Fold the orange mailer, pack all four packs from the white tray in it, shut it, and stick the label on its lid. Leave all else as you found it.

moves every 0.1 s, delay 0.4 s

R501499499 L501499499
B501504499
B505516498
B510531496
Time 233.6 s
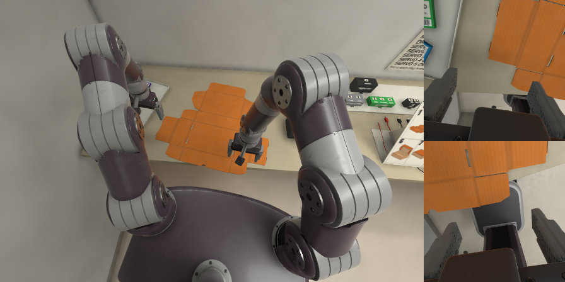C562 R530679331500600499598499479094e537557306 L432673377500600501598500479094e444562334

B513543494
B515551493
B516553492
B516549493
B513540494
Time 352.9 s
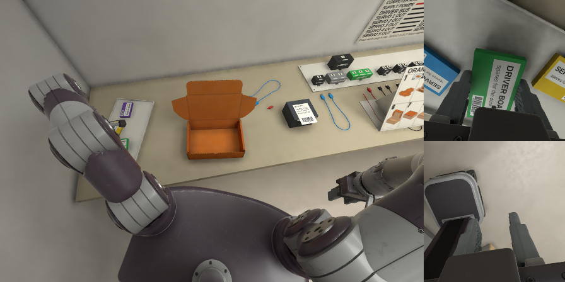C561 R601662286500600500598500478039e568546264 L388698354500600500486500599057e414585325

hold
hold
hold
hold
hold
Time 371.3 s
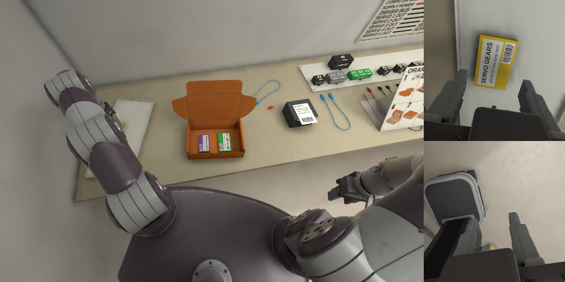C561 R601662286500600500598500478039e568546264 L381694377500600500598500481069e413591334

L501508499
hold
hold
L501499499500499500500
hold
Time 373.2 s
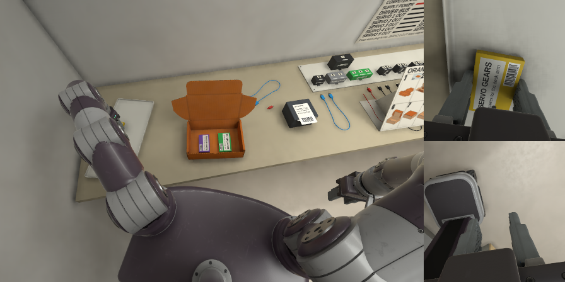C561 R601662286500600500598500478039e568546264 L381704379500600500598500482053e413603336

L501464498
L500464499
L500476499
hold
hold
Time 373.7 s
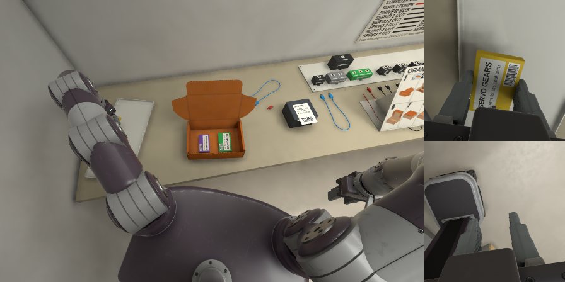C561 R601662286500600500598500478039e568546264 L381691379500600500598500482053e414593335

hold
L528495492500498501500
L557492485500495501500
L570490481500493500500
L570490480500493499500
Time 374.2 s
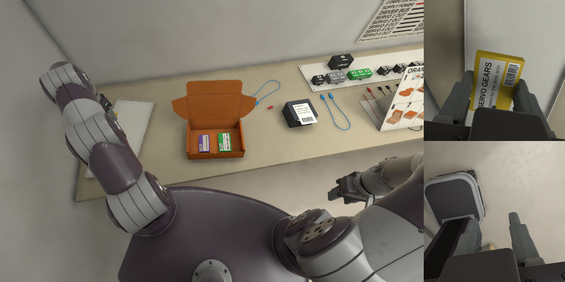C561 R601662286500600500598500478039e568546264 L381683379500600500598500482053e414586334

L569491481499493499500
L568492481499493499500
L568493481499494499500
L569493481500494499500
L569494484500495499500
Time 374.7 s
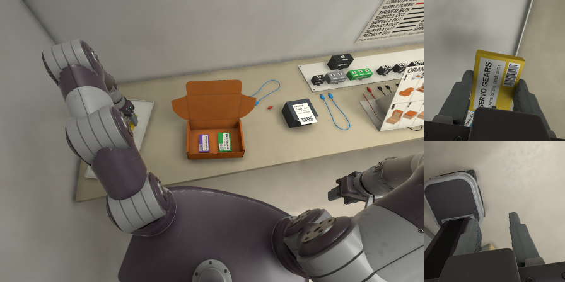C561 R600662286500600500598500478039e568546264 L410680372499600501600501492053e428570333

L569496488499496499500
L570499492
L570501495
L571502497
L571502497
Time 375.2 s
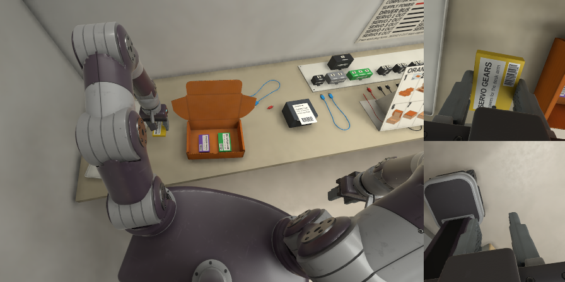C561 R600662286500600500598500478039e568546264 L447677364498600501600502503053e450560331

L571502497
L570503497
L570502497
L566505497
L542521498
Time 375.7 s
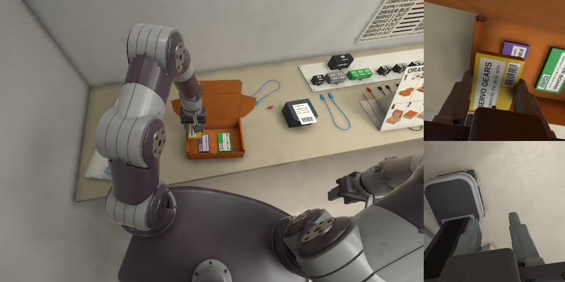C561 R600662286500600500598500478039e568546264 L484678362498600500600502504053e473560330

L515538499
L501542499
Re500500500 L498537499501500499500e508527513
L498528499
L499520499
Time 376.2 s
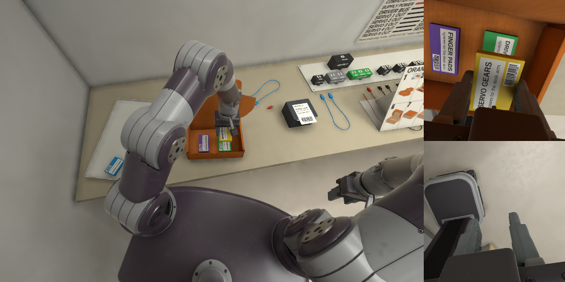C561 R600662286500600500598500478039e567546264 L513685362499600499600501504053e493568329

L499510499
L499503499
hold
hold
L499500499500500500514
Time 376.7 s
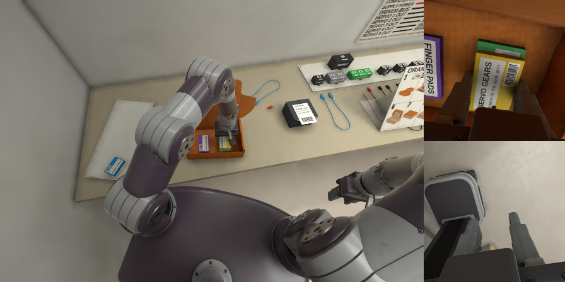C561 R600662286500600500598500478039e567546264 L513701361500600500600500504053e497581334

hold
hold
hold
L500486500
L500463500
L496449498
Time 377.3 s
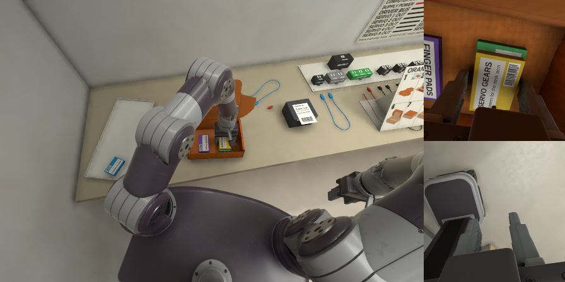C561 R600662286500600500598500478039e568546264 L513701361500600500600500504067e497582335

L489449497
L474462493
L453480489
L438493485
L433496483
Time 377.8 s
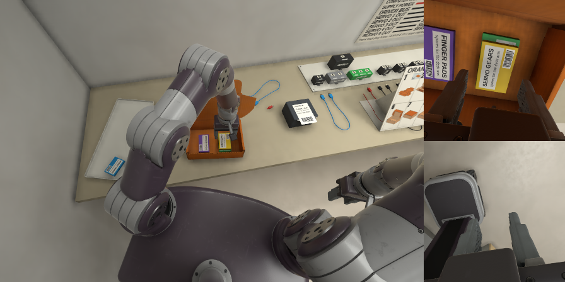C561 R600662286500600500598500478039e568546264 L512686361500600501600500504067e495572331

L433496482
L433496482
L433497483
L433497482
L434498481499503501500
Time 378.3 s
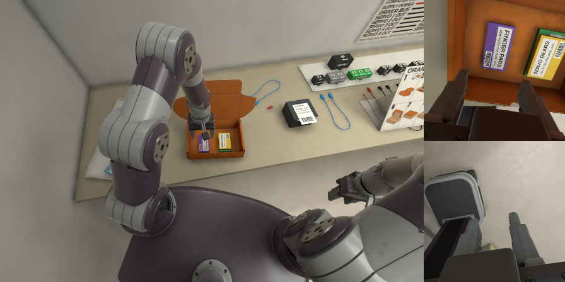C561 R600662286500600500598500478039e568546264 L485678354501600501600499504067e479558327

L435500478500509501500
L436502476500513501500
L436503475500514501500
L436503475500514501500
L436503475500514502500
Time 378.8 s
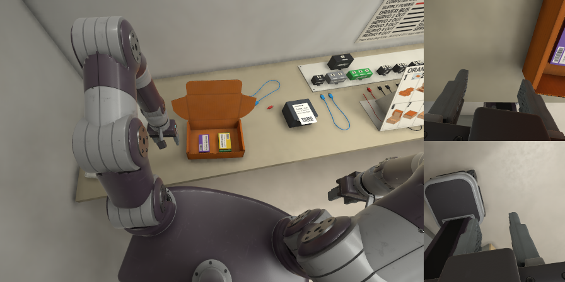C561 R600662286500600500598500478039e568546264 L451677345501600500600499500067e455554325

L436503475499514502500
L436503475499514502500
L436503475500514502500
L436503475500514501500
L449502480499511501500
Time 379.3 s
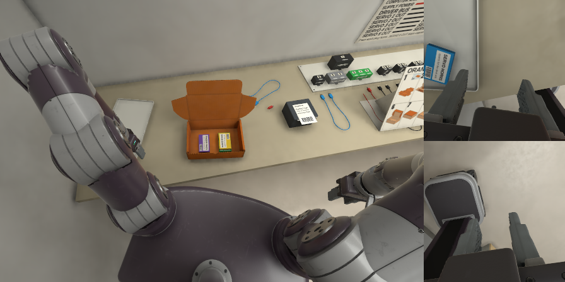C561 R601662286500600500598500478039e568546264 L417679333501600501597499475067e431555317

L475501489
hold
L500499500500500502500
hold
hold
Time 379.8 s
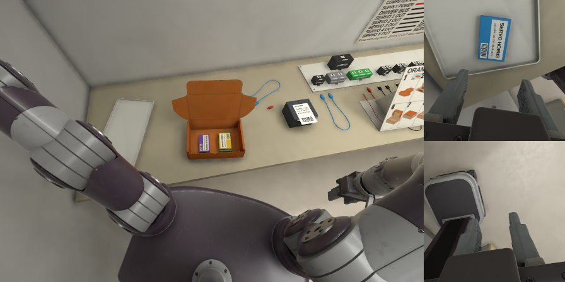C561 R601662286500600500598500478039e569546264 L388680322502600500589499454067e412560306

L504515509500498500500
L508531518500496500500
L509538522500495500500
L508536520500495500500
L507529512
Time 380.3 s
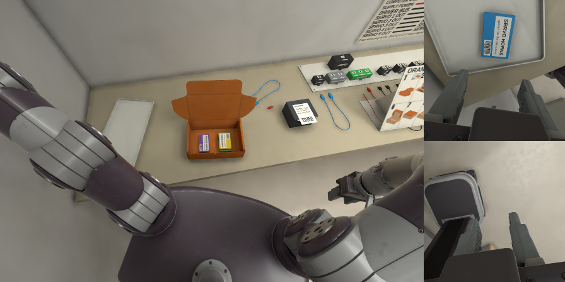C561 R601662286500600500598500478039e568546264 L387681322500600500589500454067e411560306

L503521504
L501516500501500501500
L501514499
L501508499
hold
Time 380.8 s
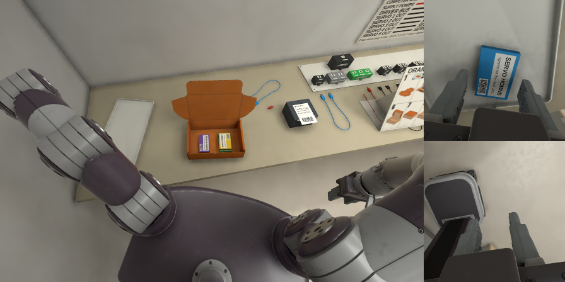C561 R601662286500600500598500478039e568546264 L391699330501600499592499460067e408575316

hold
hold
L500499500500500500460
L500500500500500500460
L500500500500500500460
L501500499500500500490
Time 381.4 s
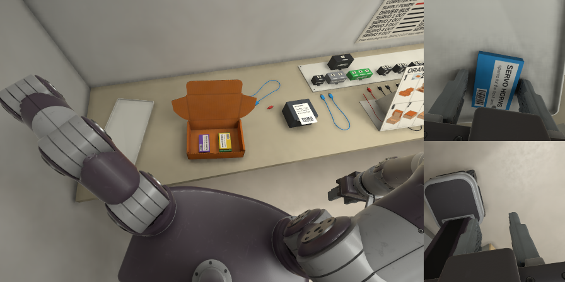C561 R601662286500600500598500478039e568546264 L391704331500600500592500460067e406580318

L501500499500500500490
L501500499500500500490
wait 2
L501494499
L501483499
L500474500
L500470500
L500467500
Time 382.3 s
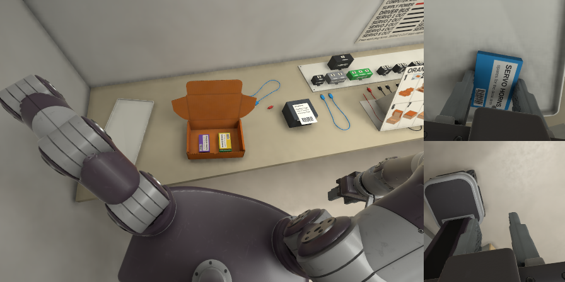C561 R601662286500600500598500478039e568546264 L391704331500600500592500460051e406580318

L500463500
L500470500
L501485499
hold
hold
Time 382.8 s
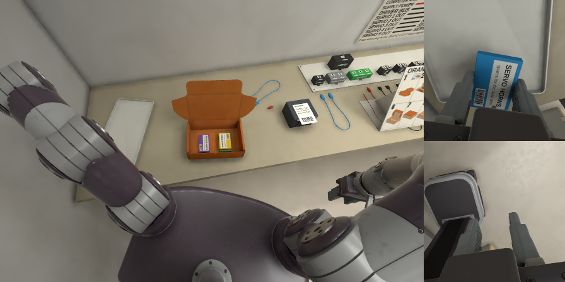C561 R601662286500600500598500478039e568546264 L391689331499600500592501460051e410569315

hold
L500499500
L515497503500497500500
L542494510500492500500
L562492515500488500500
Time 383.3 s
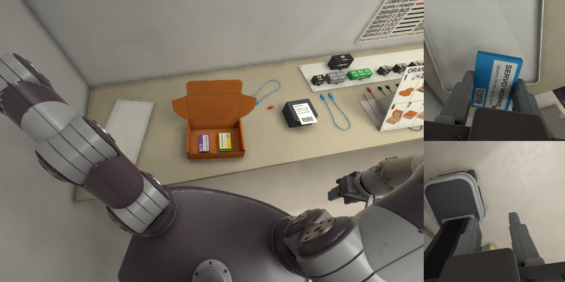C561 R601662286500600500598500478039e568546264 L391683330500600500592500460051e413563312

Re500500500 L568492515500487500500e539486520
L568492515500487499500
L568493515500486498500
L567493515500486499500
L568493515500487499500
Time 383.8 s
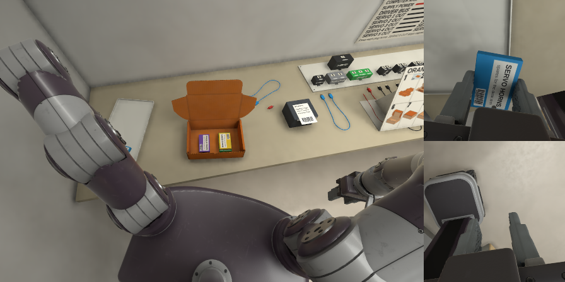C561 R601662286500600500598500478039e568546264 L409681336499600500596501473051e422559316

L568494517501489499500
L567497518501491498500
L566499521500494498500
L566502523
L565504525
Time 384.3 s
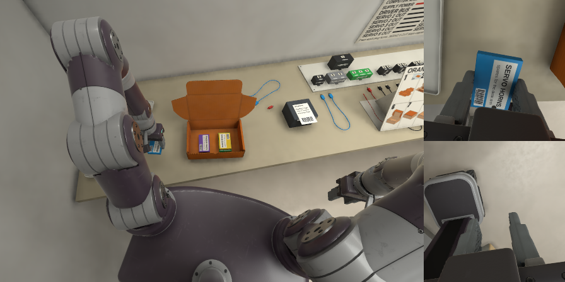C561 R600662286500600500598500478039e568546264 L445678344498600500600502497051e447554325

L565504525
L551514519
L525532509
L505541502
L499540500
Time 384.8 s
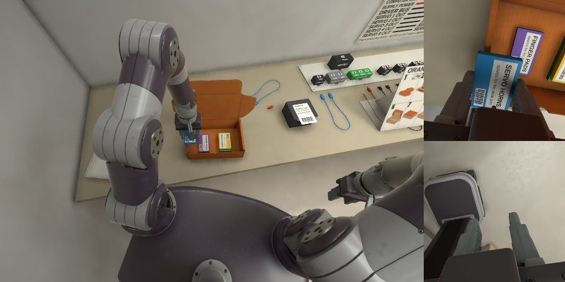C561 R600662286500600500598500478039e568546264 L480679357499600500600501504051e471557329

L499532500
L499524499501500500500
L499515499
hold
hold
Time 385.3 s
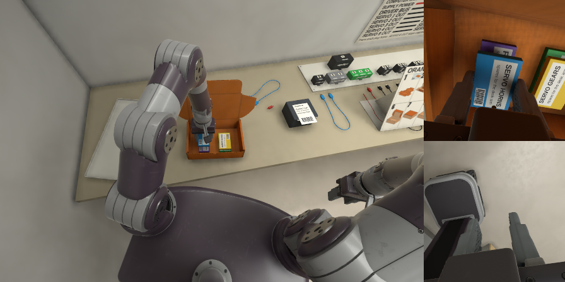C561 R600662286500600500598500478039e568546264 L490696360500600499600500504051e482572336

hold
hold
hold
hold
L499500499
hold
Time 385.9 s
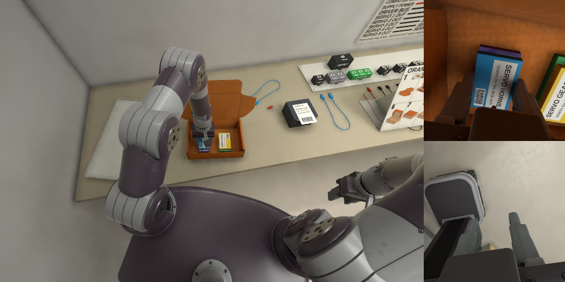C561 R600662286500600500598500478039e568546264 L489701361500600500600500504051e482578339

hold
L499500499500500500514
hold
hold
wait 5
L500488499
